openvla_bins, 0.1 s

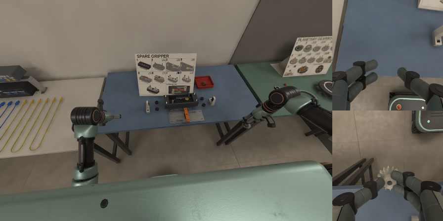R 467 71 672, 0 55 84, -99 9 -6, 10, tips 0 -13 145, 12 13 146, -12 15 146. L -301 39 670, -5 8 100, 100 -8 5, 31, tips 0 24 145, 12 -24 146, -12 -24 146. Base. Camera 1531, 0 -55 -84

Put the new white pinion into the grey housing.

129 127 130 127 128 128 0 128 128 128 128 128 128 128 128 128 129 127 129 128 128 128 64 128 128 128 128 128 128 128 128 128 129 128 128
